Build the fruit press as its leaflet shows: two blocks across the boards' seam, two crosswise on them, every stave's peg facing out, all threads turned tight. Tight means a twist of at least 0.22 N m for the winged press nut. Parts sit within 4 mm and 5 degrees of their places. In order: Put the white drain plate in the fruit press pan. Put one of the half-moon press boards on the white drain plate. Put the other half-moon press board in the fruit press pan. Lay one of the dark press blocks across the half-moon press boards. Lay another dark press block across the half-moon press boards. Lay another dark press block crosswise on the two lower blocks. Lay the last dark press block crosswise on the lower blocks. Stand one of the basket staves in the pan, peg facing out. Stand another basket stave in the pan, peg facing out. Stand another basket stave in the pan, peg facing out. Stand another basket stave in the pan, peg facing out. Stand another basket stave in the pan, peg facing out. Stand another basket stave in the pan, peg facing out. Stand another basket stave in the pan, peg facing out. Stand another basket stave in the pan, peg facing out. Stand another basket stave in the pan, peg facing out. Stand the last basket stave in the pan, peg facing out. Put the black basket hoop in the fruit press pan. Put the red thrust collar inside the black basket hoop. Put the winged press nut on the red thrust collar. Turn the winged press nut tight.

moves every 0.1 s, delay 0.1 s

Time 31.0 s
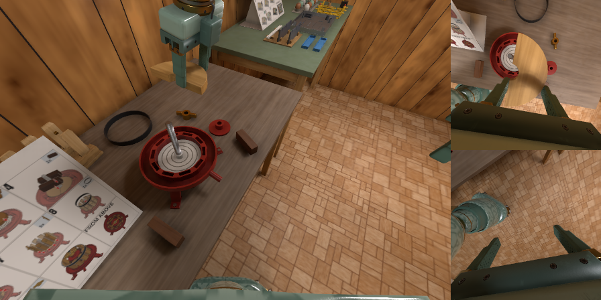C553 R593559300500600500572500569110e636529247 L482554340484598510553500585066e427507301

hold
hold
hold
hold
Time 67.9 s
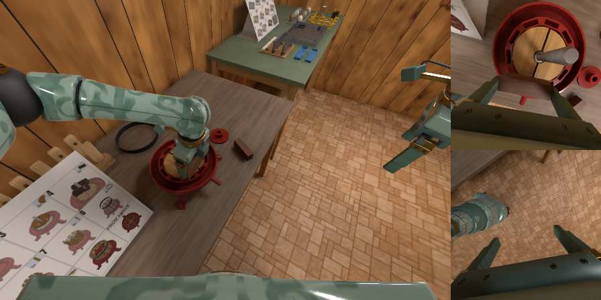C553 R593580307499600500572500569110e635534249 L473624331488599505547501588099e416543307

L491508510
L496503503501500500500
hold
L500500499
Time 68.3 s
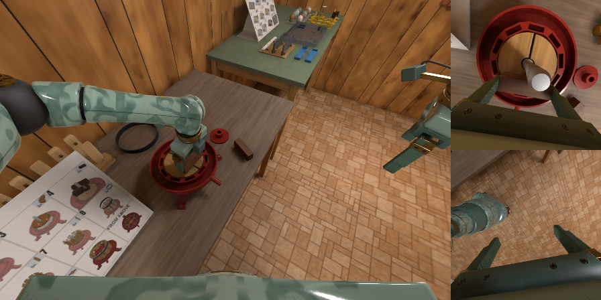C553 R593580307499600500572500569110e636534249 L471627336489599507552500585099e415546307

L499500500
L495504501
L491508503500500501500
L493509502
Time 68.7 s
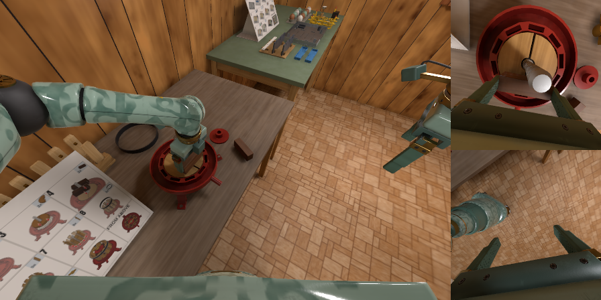C553 R593580307499600500572500569110e636534249 L470628337489599507552500585099e414547306

L497507501
hold
hold
hold
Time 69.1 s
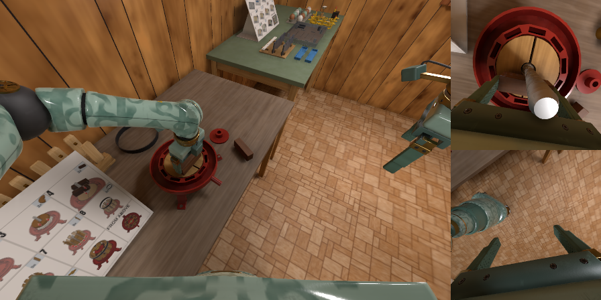C553 R593580307499600500572500569110e636534249 L468631337488599507552500585099e414549306

L500500499500500500511
hold
hold
hold
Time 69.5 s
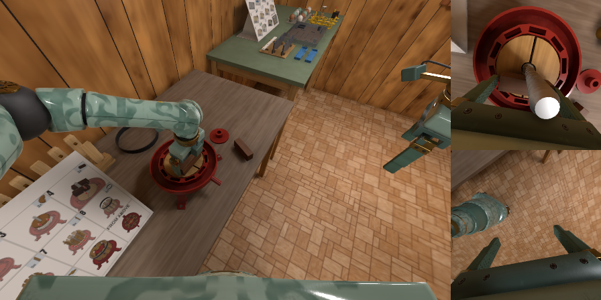C553 R593580307499600500572500569110e636534249 L468631337488599507552500585110e414549306

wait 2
L501486499
L505473497500498500500
L518470495499493497500
L533477495497487494500
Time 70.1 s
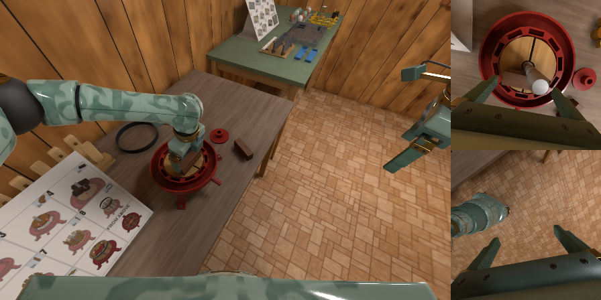C553 R593580307499600500572500569110e636534249 L470624336488599507550500586110e414545306

L545487506496477490500
L551496518495468485500
L552503526497463482500
L550507528499461481500
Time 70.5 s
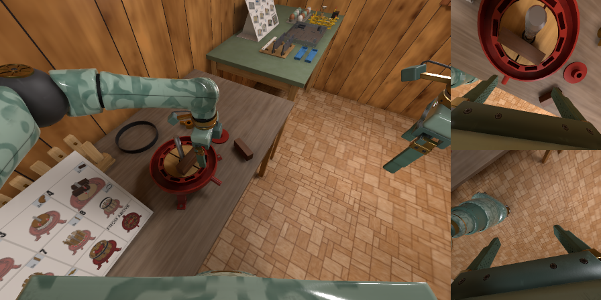C553 R593580307499600500572500569110e635534249 L488620340504600499516500599110e423544309

L546517526503461481500
L539525523505462481500
L528527518506468484500e508521496
L518523513506477488500e506515497
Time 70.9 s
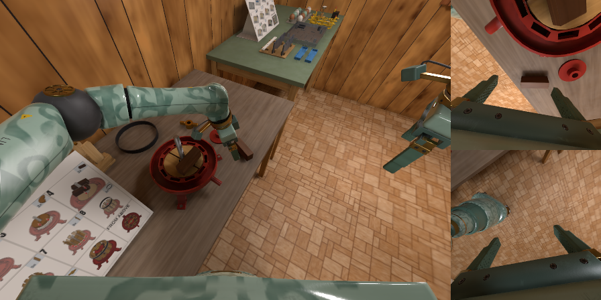C553 R593580307499600500572500569110e635534249 L506628351526596510462501593110e433552309

L508514506504487494500
L503506501
hold
hold
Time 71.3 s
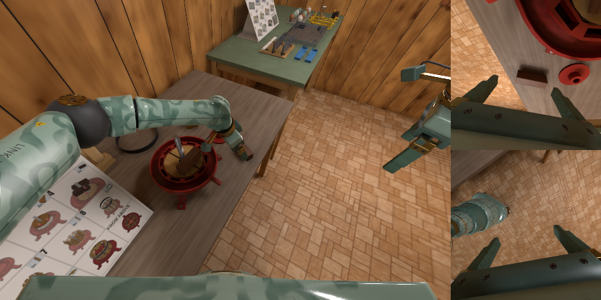C553 R593580307499600500572500569110e636534249 L510633353531593518447500585110e435556308

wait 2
B502499500
B506496500
B512492499
B518488499
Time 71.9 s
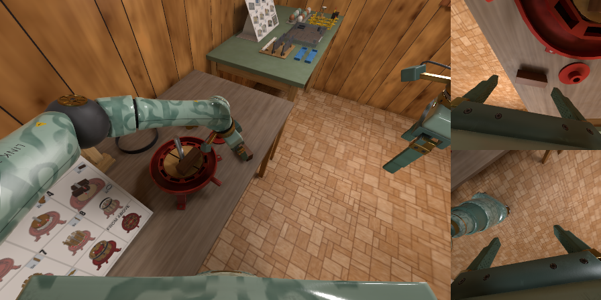C553 R593580308499600500572500569110e636534250 L510633353531593519448500585110e435557309

B521486499
B522486499
B520487499
B516489499
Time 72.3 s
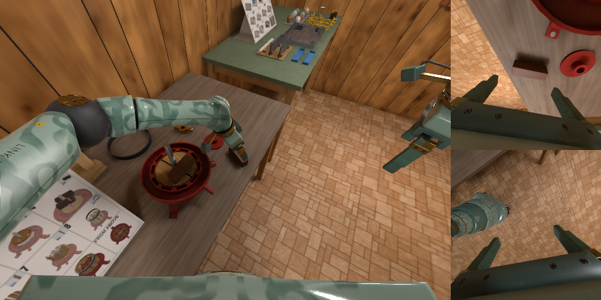C553 R593580307499600500572500569110e635534249 L510633353531593519448500585110e434557308

B510493500
hold
hold
hold
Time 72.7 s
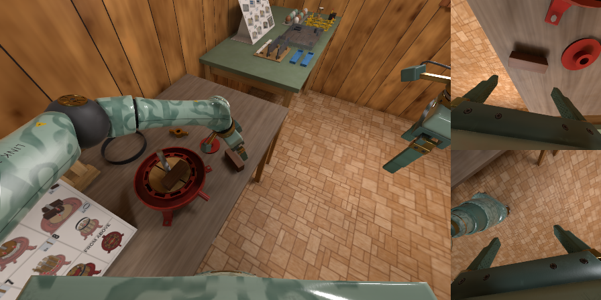C553 R593580307499600500572501569110e635534249 L510633353530593519448500585110e434557308

hold
hold
L500513500
L499525500
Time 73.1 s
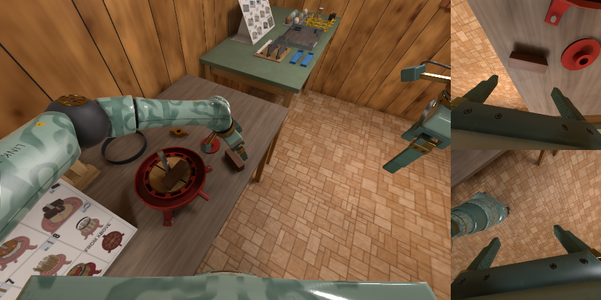C553 R593580307499600500572500569110e635534249 L510633353531593519448500585110e434557308

L499529500
L499524501
L500514500
hold
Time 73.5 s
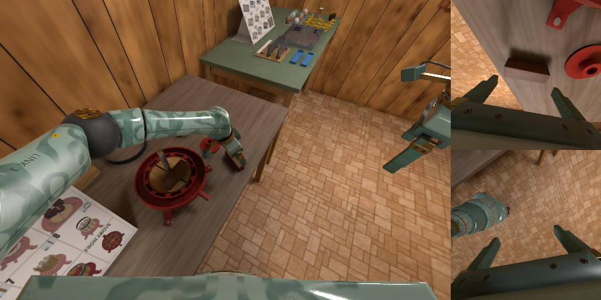C553 R593580307499600500572500569110e636534249 L510643353531593518448500585110e438563306

L499500500
hold
L499501500
L500508499500498500500
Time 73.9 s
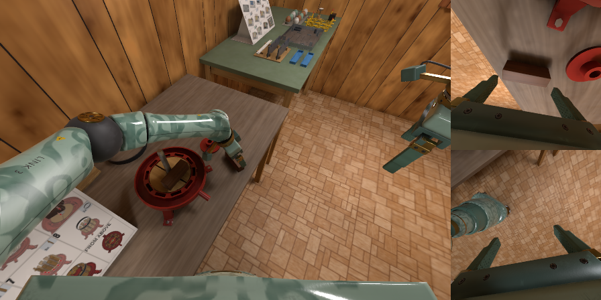C553 R593580307499600500572500569110e636534249 L510645354531593519448500585110e438564306

L500515498500497500500
L500518498
L500516499500499500500
L500509500
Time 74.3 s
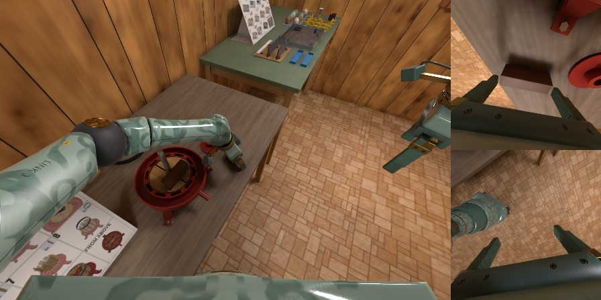C553 R593580307499600500572500569110e636534249 L510650353530593519445500584110e440567305

L499503500
hold
L499500499501500500460
L500499500501500500460
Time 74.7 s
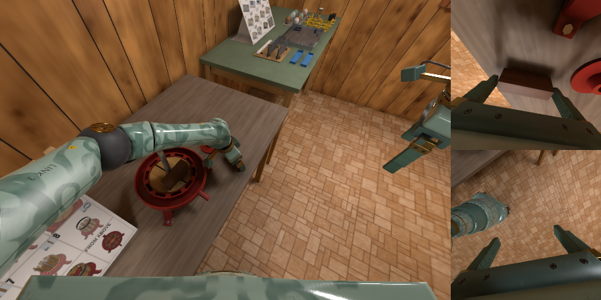C553 R593580307499600500572500569110e636534249 L510652353530593519445500584110e441569304

L500499500500500500460
L500499500500500500490
L500499499500500500490
L500499499500500500490
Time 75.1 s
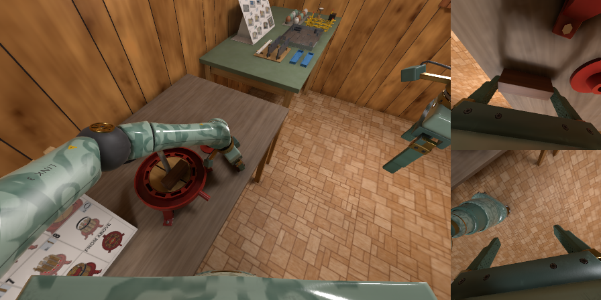C553 R593580307499600500572500569110e636534249 L510652353530593520445500584099e441569304

hold
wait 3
L497485502500501500500
L494470506500504500500
L486460514500510500500
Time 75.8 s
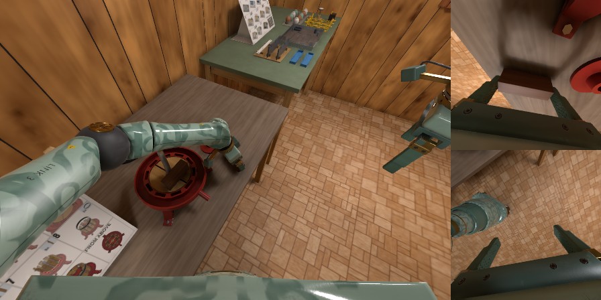C553 R593580307499600500572500569110e636534249 L509651353530593520446500584099e440568305

L478458520500515500500e482478507
L471458523499518500500
L467461521499519500500
L462468514500520500500
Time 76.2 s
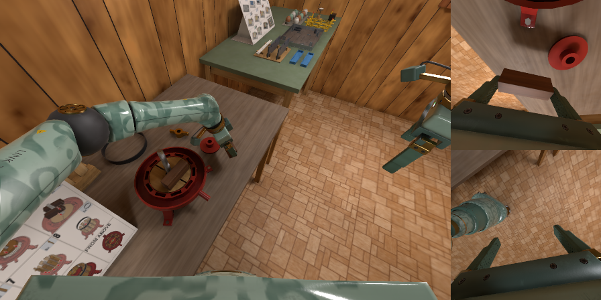C553 R593580308499600500572500569110e636534249 L501634361533593514462500593099e432560307

L456476507500520500500
L450486498500520500500
L446493492500519500500
L445498486500518500500
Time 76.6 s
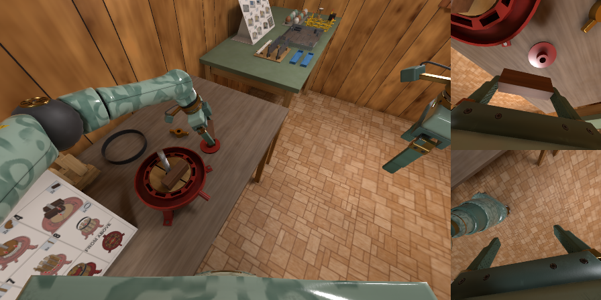C553 R593580308499600500572500569110e636534249 L484624364536593504490499600099e421556306

L445500483499519500500e463498486
L446501477499519500500
L448500472499519500500
L452500465499519500500
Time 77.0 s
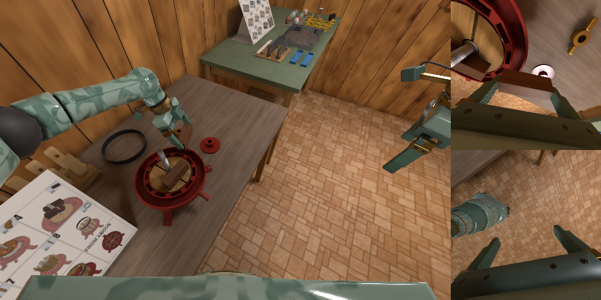C553 R593580307499600500572500569110e636534249 L461623358537593495517499599099e405556300

L457500460499519500500
L464504457499518500500
L472508458499516500500
L490513467499511500500
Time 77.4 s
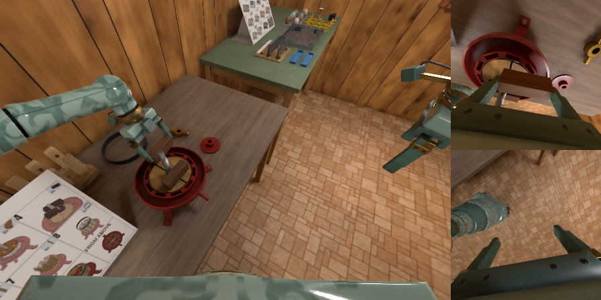C553 R593580308499600500572500569110e636534249 L443624343534593486543498590099e389556290

L506515479
L510511490499502501500
hold
L501500499500500500500
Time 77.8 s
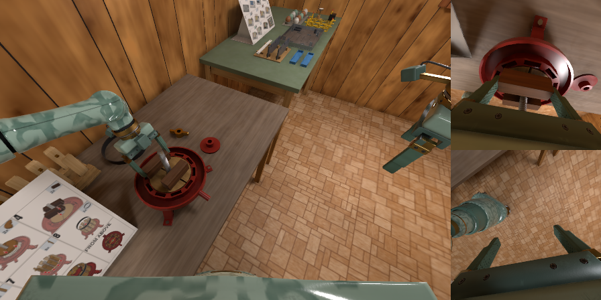C553 R593580307499600500572500569110e636534249 L442629333532593481552499586099e385558286

hold
hold
L508501498
L515503496501499501500
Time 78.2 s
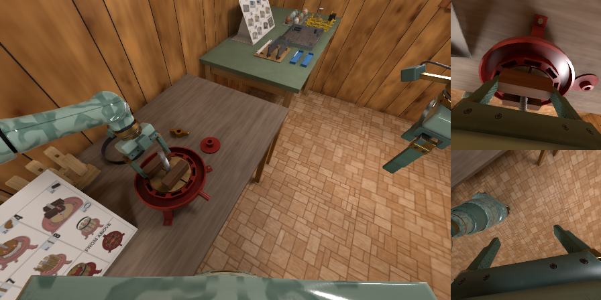C553 R593580308499600500572500569110e636534249 L443629333532593481552499586099e386558286

L513505496e503500503
L505505498
hold
hold
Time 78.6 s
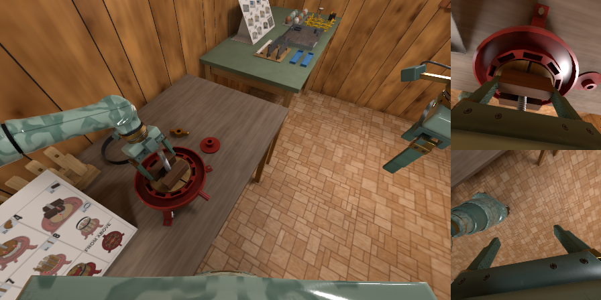C553 R593580307499600500572500569110e636534249 L447631332531593482551499586099e387559287

hold
hold
L500500499500500500511
hold
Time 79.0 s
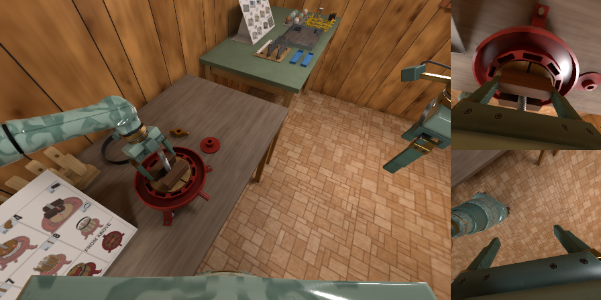C553 R593580307499600500572500569110e636534249 L447631332532593482551499586102e387559287

hold
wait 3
L497485501
L492472503
L477469509
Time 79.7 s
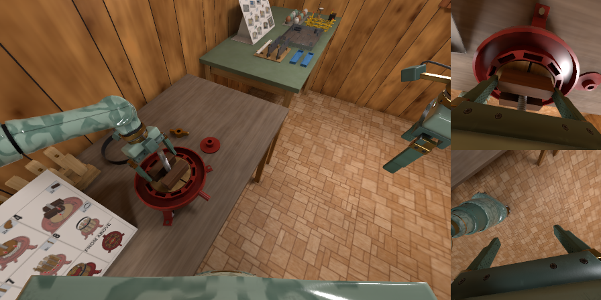C553 R593580307499600500572500569110e636534249 L447629331531593482551499586110e386558287

L461477515500500501500
L449487519501501502500
L445496519502501503500
L443500517502501504500
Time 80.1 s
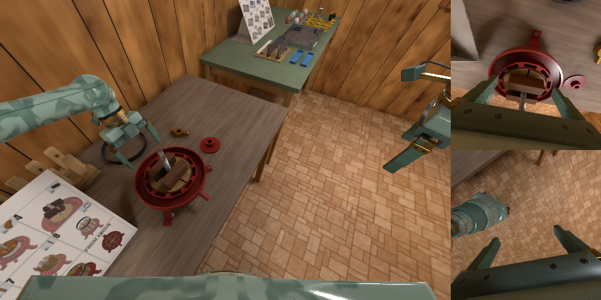C553 R593580307499600500572500569110e636534249 L432619337530594483551499586110e382553285

L442500513502502504500
L442500504502502504500e492495493
L443501493502502504500e486493485
L447501480502501505500
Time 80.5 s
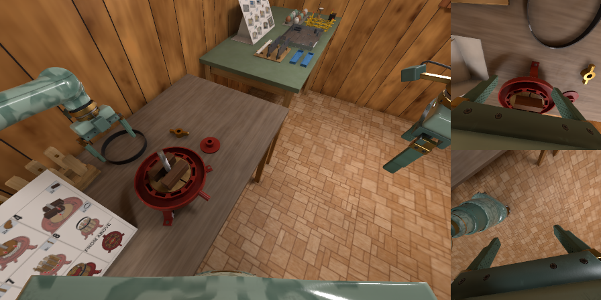C553 R593580307499600500572500569110e636534249 L409619343526595485553499585110e380551282

L453501468502501505500
L460500458502501504500
L465499452502502503500
L469500450502502503500
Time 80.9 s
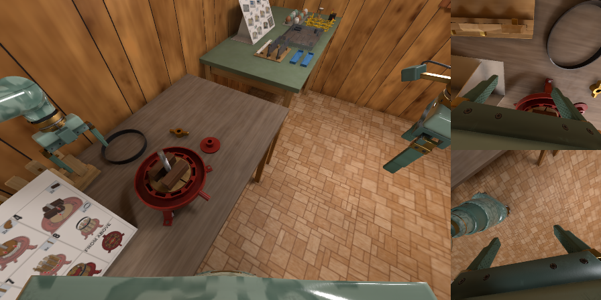C553 R593580307499600500572500569110e636534249 L389620331520597488555500584110e370548268

L470500450502501503500
L470500449502501503500
L469500449501501503500
L469500450501501503500
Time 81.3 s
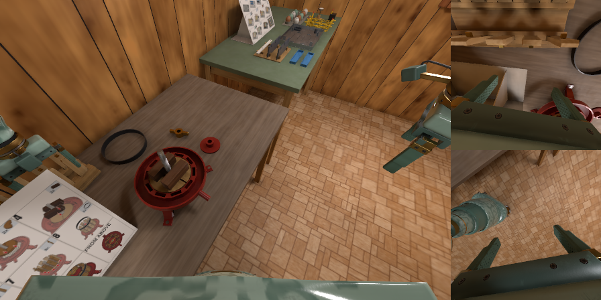C553 R593580307499600500572500569110e636534249 L376620311515599491557499582110e362542247

L469500450501502503500
L469500450502502503500
L470500450502501503500e503483458
L470500449502501503500
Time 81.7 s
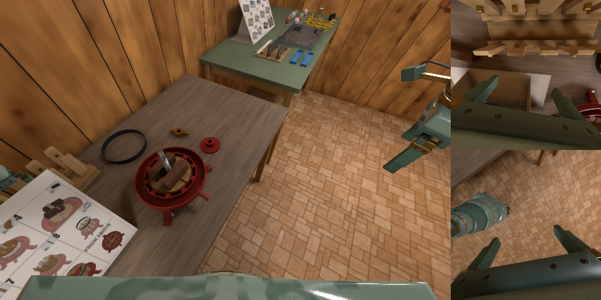C553 R593580307499600500572500569110e636534249 L363620290510599493558499581110e361534229

L470500450502501502500
L469500449501501503500
L469499450501501503500
L470499449501502503500e513493466
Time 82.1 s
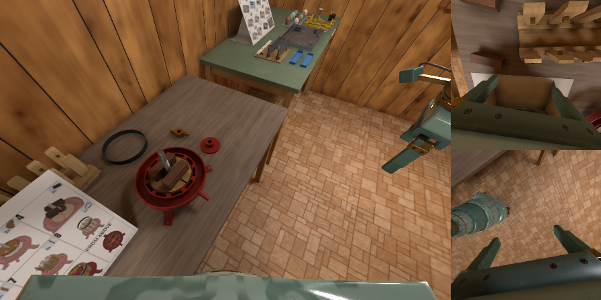C553 R593581308499600500572500569110e636534250 L351621270506600497560499580110e364528213

L470502450502502503500
L473514455502501503500
L477527463
L486542478500501502500
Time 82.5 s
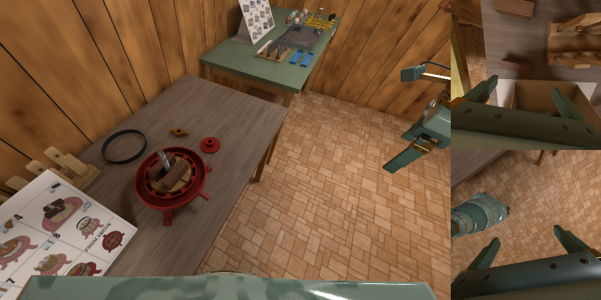C553 R593580308499600500572500569110e636534250 L338622250502600499561499579110e369526200

L494550492e491524515
L499545499
L500534501
L500518501
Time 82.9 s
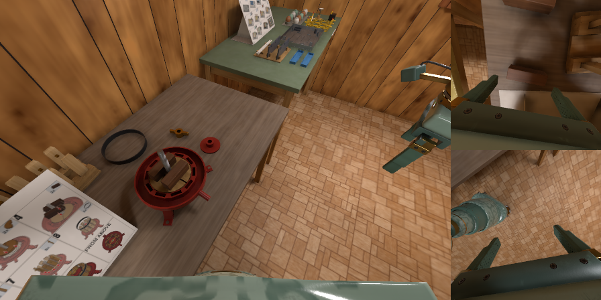C553 R593580307499600500572500569110e636534249 L335641244501600499562500579110e366534204

L500506501
hold
hold
hold
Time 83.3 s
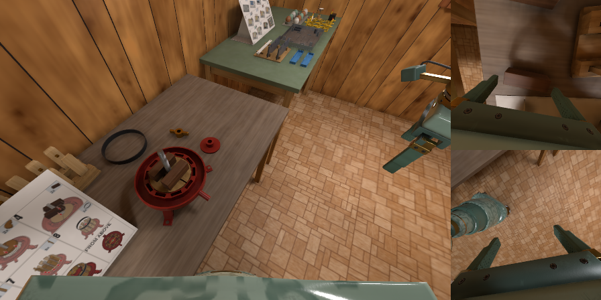C553 R593580308499600500572500569110e636534249 L335645244500600499562500579110e365536207

L501507501501499500500
L502514501
L502517502
L501514501
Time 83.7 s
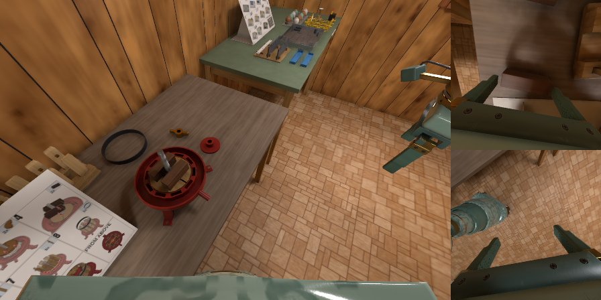C553 R593580308499600500572500569110e636534250 L335649244501600500561499579110e364538209

L500508500
hold
L500500500
L500500500500500500460
